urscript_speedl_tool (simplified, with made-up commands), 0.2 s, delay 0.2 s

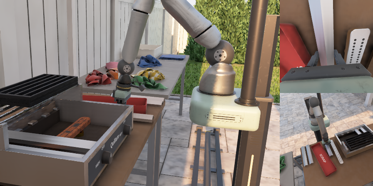R -74 443 1279, -9 100 2, -23 0 -97, 50. Camera 441, 1 26 97, 100 -3 0

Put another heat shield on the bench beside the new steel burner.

speedl(in_tool([0.002, -0.002, 0.001, 0.00, 0.00, 0.00]), a=5)
rq_move(163)
